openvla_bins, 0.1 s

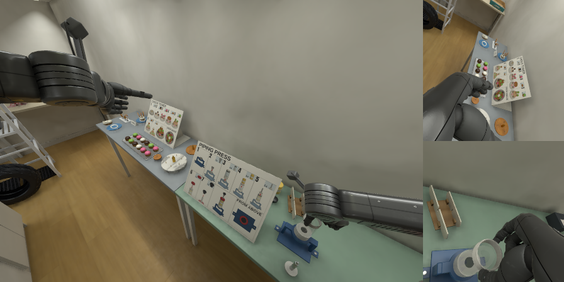R 356 275 489, -1 81 59, 95 -17 25, 28, tips 15 18 125, 14 76 125, 6 45 63, -10 43 56, -22 42 51. L -243 -138 450, 45 -11 88, 89 4 -45, 96, tips 15 12 123, 21 -106 124, 4 -106 125, -13 -107 122, -28 -104 102. Base. Head 6 36. Camera 694, 0 -81 -58

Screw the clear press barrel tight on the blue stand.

128 128 128 128 153 146 35 127 120 130 127 137 130 128 128 128 128 128 128 128 128 128 128 128 128 128 128 128 255 128 128 128 128 128 128 128 128 128 128 128 128 128 128 128 128 128 128 128 128
